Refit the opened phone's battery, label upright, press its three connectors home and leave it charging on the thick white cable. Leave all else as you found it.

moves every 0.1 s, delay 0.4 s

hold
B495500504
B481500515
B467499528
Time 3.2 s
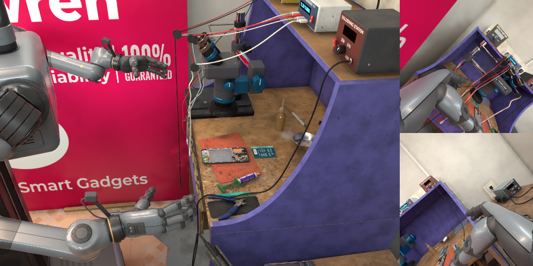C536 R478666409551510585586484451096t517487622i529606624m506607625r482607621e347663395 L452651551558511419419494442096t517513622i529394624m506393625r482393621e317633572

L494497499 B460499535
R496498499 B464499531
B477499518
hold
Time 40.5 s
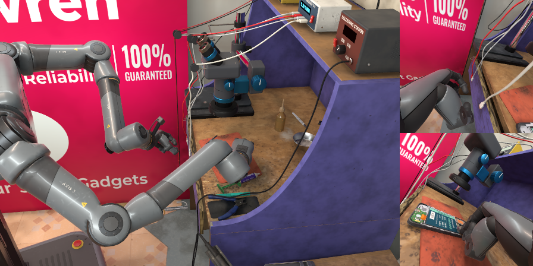C536 R528694480510588546531453583000t524544581i524548624m506544575r487541567e445667387 L476705505573568506528479406010t517472607i526435609m506456575r487460567e407635547

R499516501i500499500
R500516500i500499500
R499516499i500499500
R500514500i500499500
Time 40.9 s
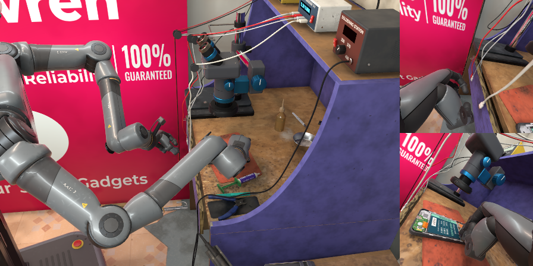C536 R525693482510588546531453583000t524544581i523547624m506544575r487541567e444668386 L476705505573568507528479406010t517472607i526435609m506456575r487460567e407635547

R500506500
R499495501i500498499
R495483502500502500500i500498499
R491471503502504499500
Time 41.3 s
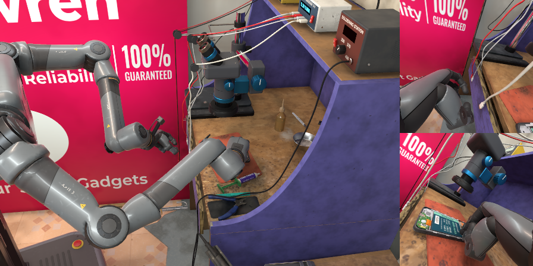C536 R524695482511588547530452582000t524544581i524549624m506544575r487541567e443669387 L476704505573568507528479406010t517472607i526435609m506456575r487460567e407635547

R489473502502504499500i500501500e497494487
R491482502502503499500
R496492501
hold
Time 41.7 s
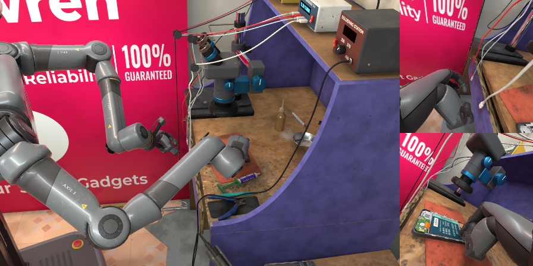C536 R523690483511588546532453582000t524543581i523547624m506544575r487541567e443668384 L476705505573568507528479406010t517472607i526435609m506456575r487460567e407635547

hold
hold
Rt500501502i501505502
Rt499500514i502519505
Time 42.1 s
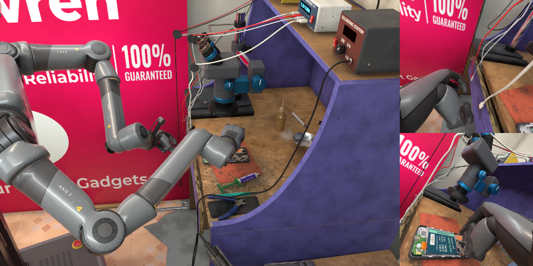C536 R520683484514587548535450580000t524543581i523547624m506544575r487541567e442666381 L476705505573568507528479406010t517472607i526435609m506456575r487460567e407635547

Rt496484536i503537505
Rt494455540i504547500
Rt495446525i504540496
Rt497461506
Rt499481497
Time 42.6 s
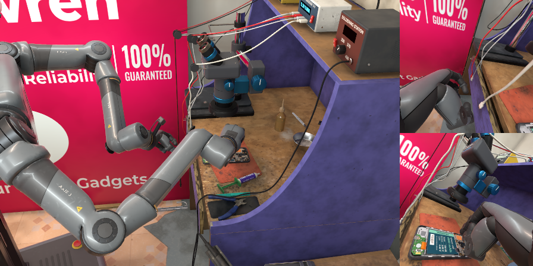C536 R520683484514587548535450580000t523544585i524553626m506544575r487541567e442666381 L476705505573568507528479406010t517472607i526435609m506456575r487460567e407635547

hold
hold
hold
R491493498499499497500t500505502i500495501
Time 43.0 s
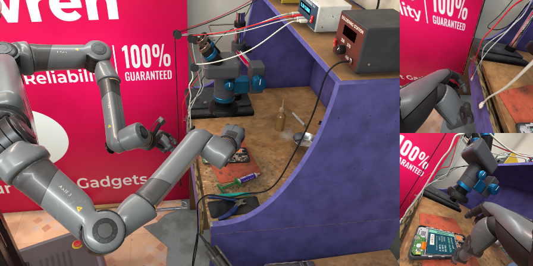C536 R520683484514587548535450580065t517492623i529602625m506544575r487541567e442666381 L476705505573568507528479406010t517472607i526435609m506456575r487460567e407635547

R481486495497498493500t500511502i499490501
R469476491495497488500t500512501i499490500
R460469488493497484500t500511501i499493499
R454464488492496482500t500507500i499493499
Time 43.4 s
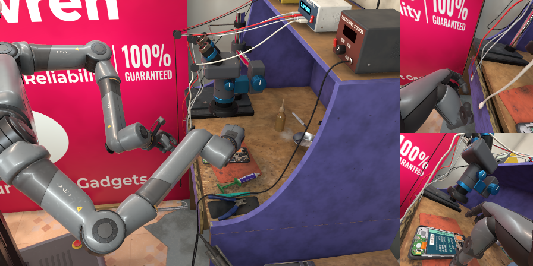C536 R520683483514587548534450580070t517487622i529603625m506544575r487541567e442666381 L476705505573568507528479406010t517472607i526435609m506456575r487460567e407635547

R451464491491495481500i499490500
R455467498491495480500t500503498i499489500
R460471507491495480500t500508500i499489500
R465475514491495480500t500511500i500494500
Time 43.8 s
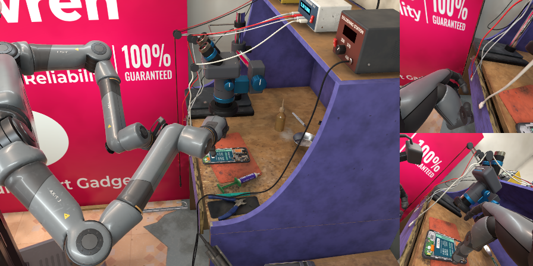C536 R506672479529586541521452585049t517501626i528590625m506544575r487541567e437664371 L476705505573568506528479406010t517472607i526435609m506456575r487460567e407635547

R470477520492495480500t500511500i500494500
R474478525492495480500t500508500
R479480530491495480500t500499500i500495499
R490484538492496483500t501513498i499483496m500500498r500500498
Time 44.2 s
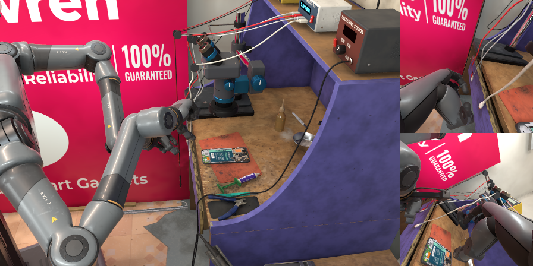C536 R487657480555577532499462593034t517510624i526576625m506544575r487541567e434660364 L476705505573568507528479406010t517472607i526435609m506456575r487460567e407635547

R501489542494497486500t500502500i500501500m500499500r500499500
R505493534496497490500t500504499i500501500
R504496522498498494500t499498501i501509502m500500501r500500501
R502498510
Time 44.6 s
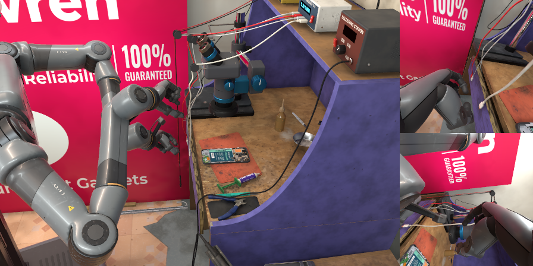C536 R479649490571564528485475596026t517515624i526571625m506544575r487541567e441659371 L476705505573568507528479406010t517472607i526435609m506456575r487460567e407635547

hold
Ri500501500
hold
hold
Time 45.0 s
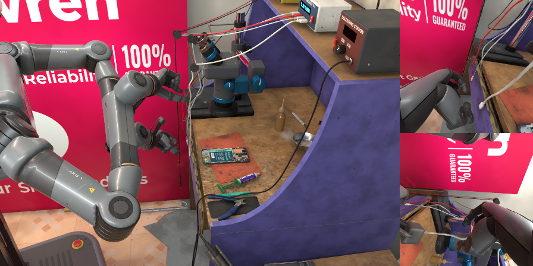C536 R481646503579556527480482596021t517520624i526572625m506544575r487540567e450658386 L476705505573568507528479406010t517472607i526435609m506456575r487460567e407635547

hold
R508502501t500505500i500496500
R516503502t500507500i499494500
R518503502t500507500
R515503502t500502499i500498499
R508502501t501506498i500494498m500500499r500500499
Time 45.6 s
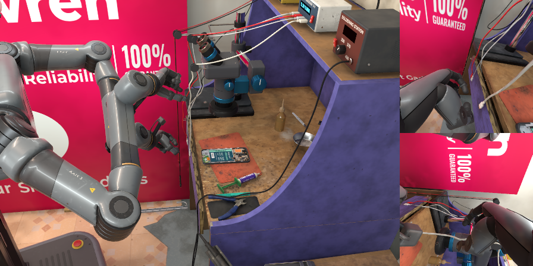C536 R481646503578556527480482596022t517520624i526573625m506544575r487540567e450658386 L476705505573568506528479406010t517472607i526435609m506456575r487460567e407635547

Rt500502500i500498500m500500499r500499500
Rt500502500i500498500r500500499
Rt499499501i500502501m500500501r500500501
Rt500504500i500497500m500500501
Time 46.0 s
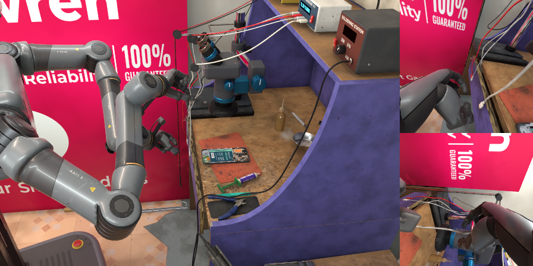C536 R488647504578556527480482596012t517527624i525567625m506544575r487540567e451657386 L476705505573568507528479406010t517472607i526435609m506456575r487460567e407635547

hold
Rt500505500i499496500
Rt500504500i500496500
Rt500504500i500496500
Rt500505500i500496500
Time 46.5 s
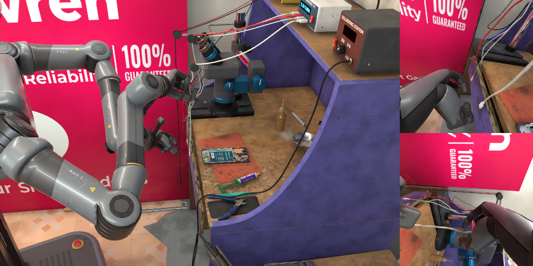C536 R488648504578556527480482596007t517530624i525564625m506544575r487540567e451657386 L476705505573568507528479406010t517472607i526435609m506456575r487460567e407635547

Rt500504500i500496500
Rt500504500i500496500
Rt500505500i500495500
R500499499t500505500i500495500
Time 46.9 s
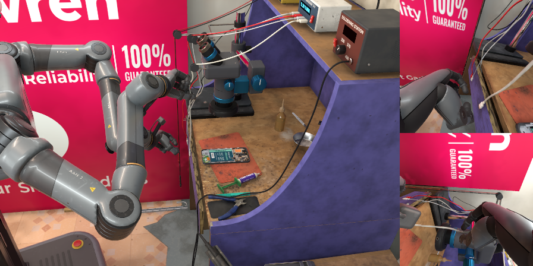C536 R488648504578556527480482596000t517536624i525559625m506544575r487540567e451657386 L476705505573568507528479406010t517472607i526435609m506456575r487460567e407635547

R498496494499499500500t500506500i500494500 L499499499
R496493486499498501500t500507499i499493498
R494488478499498503500t500506499i500496499 L498497497
R494482472499498504500t500511497i499492497m500500499r500500499 L497495495500499500500
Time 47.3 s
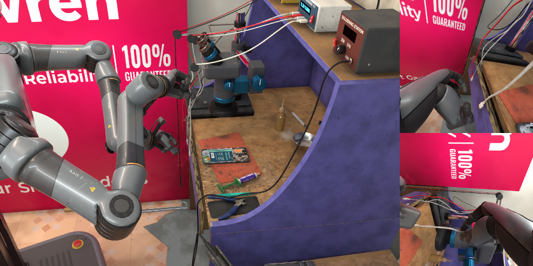C536 R488648504578556527480482596000t517539624i524555625m506544575r487540567e451657386 L476705505573568507528479406010t517472607i526435609m506456575r487460567e407635547

R498475473498499506500t501515496i499488496m500500497r500500497e498477478 L496491492500498500500e505492494
R502469478497499508500t501517495i499485494 L496487490500497501500e508484490
R507464483497499509500m500500497r500500497 L497484488500496501500e510480486
R510462487497500509500m500500497r500500497 L497483485499495501500e510479484
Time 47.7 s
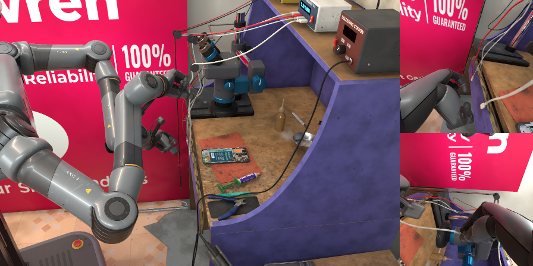C536 R487645499577558528478483596000t517539625i524553625m506544575r487540567e450654381 L476704505573568507528479406010t517472607i526435609m506456575r487460567e407635547

R511462494497500508500m500500497r500500497 L498481483499495501500e510474481
R512462499498500508500m500500497r500500497 L499478480499496501500
R513467496498500507500m500500497r500500497 L501476476500495501500
R513476491498500506500m500500497 L502477472500494501500e510466462
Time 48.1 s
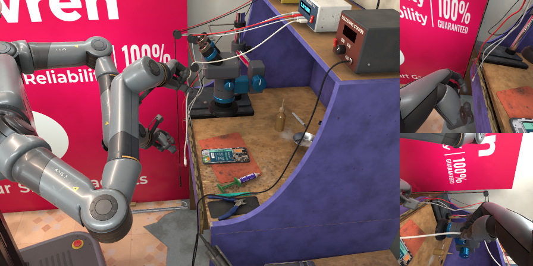C536 R488631488569568527478484596000t517541625i524554626m506544572r487540564e451640374 L474698500572569510533479408010t517472607i526435609m506456575r487460567e411627542

R511490483m500500497r500501497 L505478468499494501500e509465459
R506503477500501500500m500500497 L508480466499494501500e506481461
R496513485502501493500 L512489469499494501500e505493461
R486516498504501488500m500501498r500501499 L515495476500495501500e503499465
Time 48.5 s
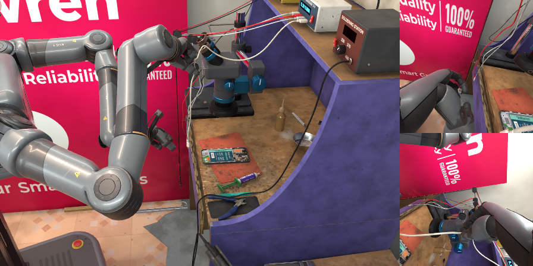C536 R492617486561575524480485597000t517541625i524554626m506544568r487540560e455632379 L473690492571569514539479410010t517472607i526435609m506456575r487460567e413622535

R484514504504501488500 L513498483500496501500
R487510504503501491500r500501499 L509499489
R493505502 L505499495499499500500
hold
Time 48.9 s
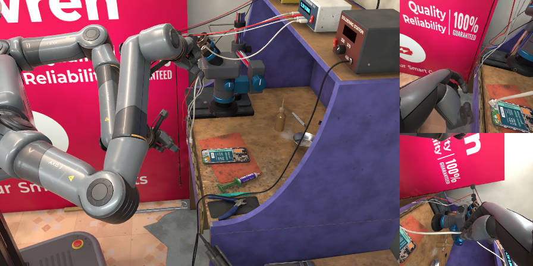C536 R494618479564572525480485597000t517541625i524554626m506544564r487541557e450634371 L478682477568570521548479415010t517472607i526435609m506456575r487460567e417612513

R499500501r500501500
hold
hold
hold
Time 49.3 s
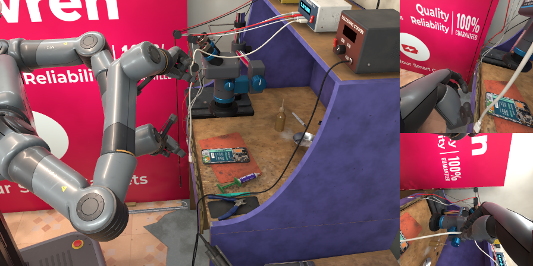C536 R490621480572564526480483596000t517541625i524554626m506545563r486542556e448637369 L481682473566571523551479417010t517472607i526435609m506456575r487460567e417613509

hold
hold
hold
hold
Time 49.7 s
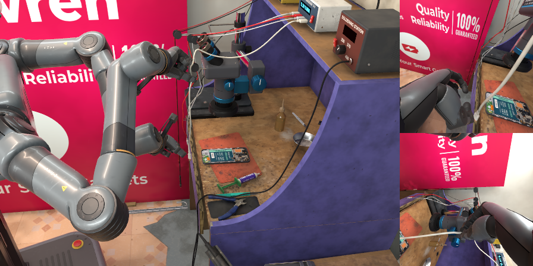C536 R489621481572564526479483596000t517541625i524554626m506545563r486543556e448637369 L481682474566571522551479417010t517472607i526435609m506456575r487460567e417613509

hold
hold
hold
hold
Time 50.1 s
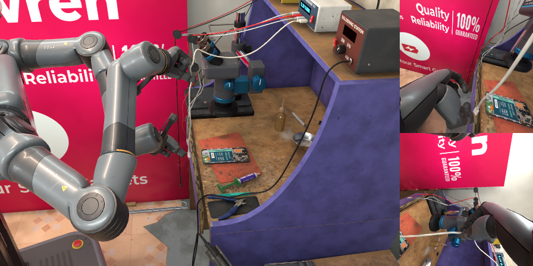C536 R489621481572564526479483596000t517541625i524554626m506545563r486543556e448637369 L481682474566571522551479417010t517472607i526435609m506456575r487460567e417613509

hold
hold
hold
hold
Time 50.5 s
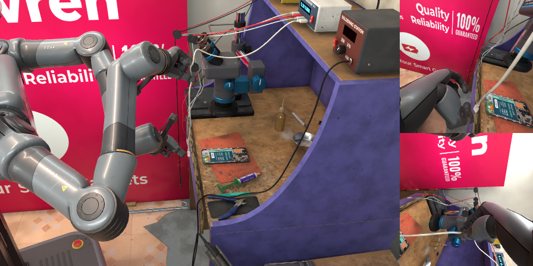C536 R489621481572564526479483596000t517541625i524554626m506545563r486543556e448637369 L481682474566571522551479417010t517472607i526435609m506456575r487460567e417613509

hold
R500500504
R499500507 L500500500500499500500
R498500509 L500501501499495500500
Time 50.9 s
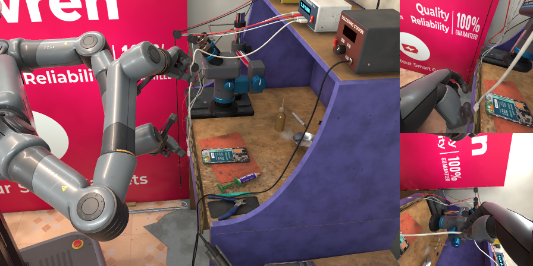C536 R489621481572564526479483596000t517541625i524554626m506545563r486543556e448637369 L481682474566571522551479417010t517472607i526435609m506456575r487460567e417613509

R498500509 L500501502498491500500
R499500508 L501501502497488500500
R499499508 L501501502496487500500
R499500508 L501501502496487500500
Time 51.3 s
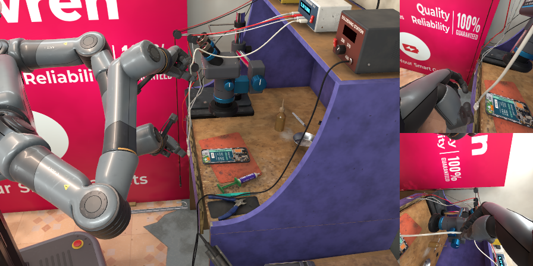C536 R489621483572564526479483596000t517541625i524554626m506545563r486543556e449637371 L481682474566571524554478418010t517472607i526435609m506456575r487460567e417614509

R498500508 L501501503497487499500
R498500508 L501501502497487500500
R499499507 L501501502497487500500
R499500504 L501501502497489500500
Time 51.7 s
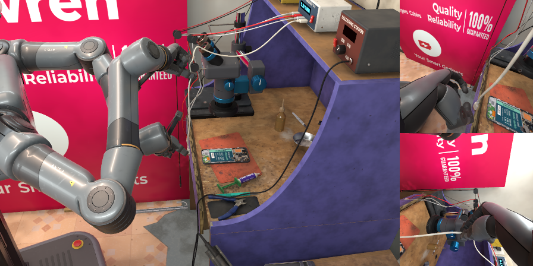C536 R489621487572564526480483596000t517541625i524554626m506545563r486543556e452637374 L481683475561573532568474431010t517472607i526435609m506456575r487460567e417617506

L500501502498492500500
L500500501499495500500
hold
hold
